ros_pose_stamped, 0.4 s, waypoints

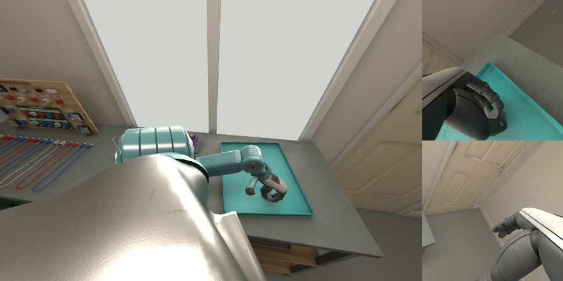R 460 -111 505, 0 0 -100, 100 0 0, 96, tips 15 -12 123, 21 106 124, 4 106 125. L 396 257 42, 0 0 -100, -89 45 0, 13, tips 15 -32 124, 25 -59 126, 6 -61 125. Base. Head 71 42. Camera 93 79 577, 24 71 -66, 95 -32 0
right_pose: {position: {x: 0.4597, y: -0.1114, z: 0.5054}, orientation: {x: -0.707, y: -0.707, z: 0.001, w: 0.001}}
right_gripper: {position: 0.0960}
right_thumb: {thumb_x: 0.0150, thumb_y: -0.0120, thumb_z: 0.1231}
right_index: {index_x: 0.0212, index_y: 0.1056, index_z: 0.1243}
right_middle: {middle_x: 0.0040, middle_y: 0.1063, middle_z: 0.1253}
left_pose: {position: {x: 0.3958, y: 0.2573, z: 0.0417}, orientation: {x: -0.526, y: 0.851, z: 0.001, w: 0.002}}
left_gripper: {position: 0.0132}
left_thumb: {thumb_x: 0.0150, thumb_y: -0.0321, thumb_z: 0.1240}
left_index: {index_x: 0.0248, index_y: -0.0594, index_z: 0.1256}
left_middle: {middle_x: 0.0056, middle_y: -0.0612, middle_z: 0.1251}
base: {forward: 0.0000, left: 0.0000, turn_left: 0.000}
head: {pan: 1.243, tilt: 0.727}

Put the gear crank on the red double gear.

right_pose: {position: {x: 0.4592, y: -0.1111, z: 0.5056}, orientation: {x: -0.707, y: -0.707, z: 0.000, w: 0.000}}
left_pose: {position: {x: 0.3013, y: 0.3833, z: 0.0685}, orientation: {x: -0.656, y: 0.754, z: 0.001, w: -0.001}}
left_gripper: {position: 0.0000}
left_thumb: {thumb_x: 0.0170, thumb_y: -0.0483, thumb_z: 0.1193}
left_index: {index_x: 0.0228, index_y: -0.0505, index_z: 0.1226}
left_middle: {middle_x: 0.0055, middle_y: -0.0550, middle_z: 0.1224}
base: {forward: 0.0000, left: -0.0001, turn_left: 0.000}
